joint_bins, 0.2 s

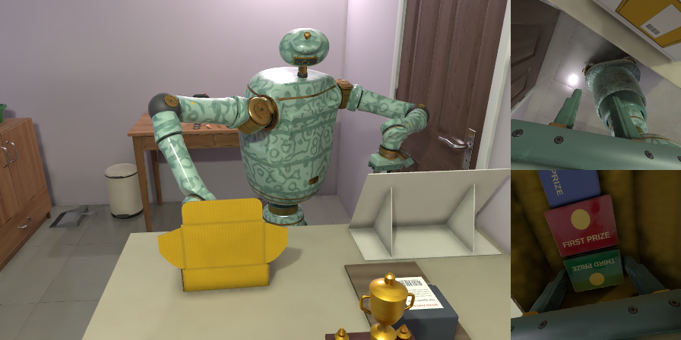R joints 42 110 -82 109 105 -47 -38, 224 -585 802, -2 -2 -100, 77 -63 0, 83. L joints 84 32 -85 117 124 -115 100, 378 99 890, -15 0 -99, -40 -92 6, 44. Torso joints 281. Base. Camera 1044 -1149 1490, -67 64 -37, 69 72 -2

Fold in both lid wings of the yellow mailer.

128 132 130 131 132 125 127 193 128 128 128 128 128 128 128 101 128 128 128 128
